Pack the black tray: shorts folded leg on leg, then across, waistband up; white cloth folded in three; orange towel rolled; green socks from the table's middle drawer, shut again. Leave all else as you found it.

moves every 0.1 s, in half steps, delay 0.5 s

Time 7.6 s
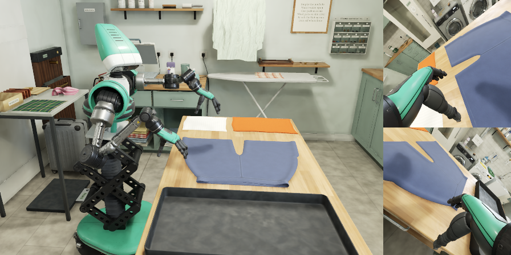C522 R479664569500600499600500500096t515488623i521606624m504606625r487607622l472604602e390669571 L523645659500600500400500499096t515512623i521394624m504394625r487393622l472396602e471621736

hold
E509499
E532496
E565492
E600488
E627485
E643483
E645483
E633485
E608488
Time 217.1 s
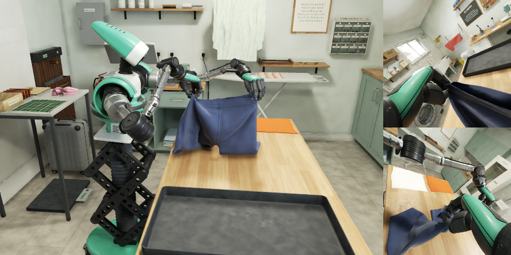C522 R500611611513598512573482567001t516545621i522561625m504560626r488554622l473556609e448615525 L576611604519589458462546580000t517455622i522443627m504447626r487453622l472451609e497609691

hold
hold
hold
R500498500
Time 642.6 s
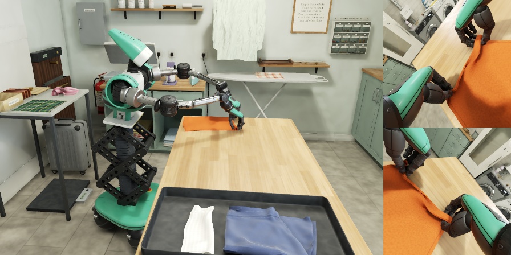C522 R568685704496600499597504524016t515532623i521562625m504564625r487558622l472560610e470637663 L570684748497600502413496550000t515459625i521449626m504449625r487453622l472451609e488619813

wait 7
Rt500504499i500496499m500498499
Rt501514496i500491497m500495498
Rt503524490i500486495m500492497r500499500l500499500
Rt503526489i500486495m500492497
Rr500498499
Rl500499500
R500500500i498486495m501492498r500497499l500498500
Rt501521490i498485494r501497500l501497500
Ri499484494m501492497
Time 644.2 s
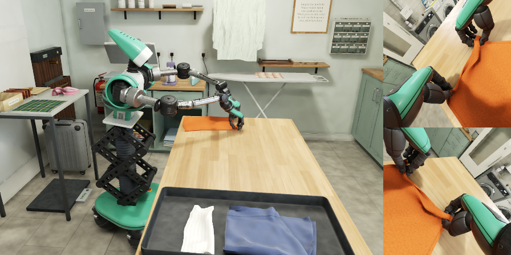C522 R568685704496600499597504524004t516540621i521558624m504561624r487559622l472560610e470638663 L570684748497600502413496550000t515459625i521449626m504449625r487453622l472451609e488619813

Rt501522490r500497500
Ri499483494l500499500
R502500500m500492497r500497499
Rt501523489l500499500
Ri499482493m500492497l500498500
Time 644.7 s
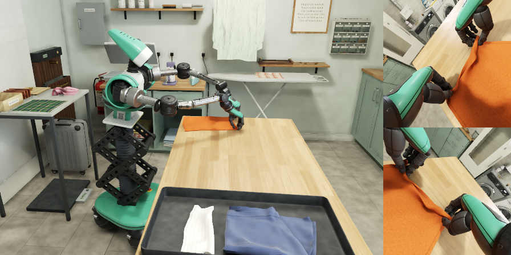C522 R568685704496600499597504524002t517541621i520559624m504558624r487557622l472557610e470637663 L570684748497600502413496550000t515459625i521449626m504449625r487453622l472451609e488619813

R500500498m500492497r500497500
Rt501524488
Ri499481493m501491496
Rl500499500
Rt501525488r501498499
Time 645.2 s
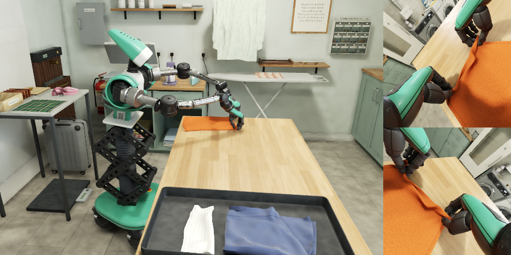C522 R568685704496600499597504524001t518541622i521558625m504557625r487555622l473556610e470637663 L570684748497600502413496550000t515459625i521449626m504449625r487453622l472451609e488619813

Rr501497499
R500498500t500526488m500491496l500499500 L500496500
R502494498 L502492502
R502488498t500526487i496481492 L504486502
R504484496t500527487r500497499l500499500 L504480504
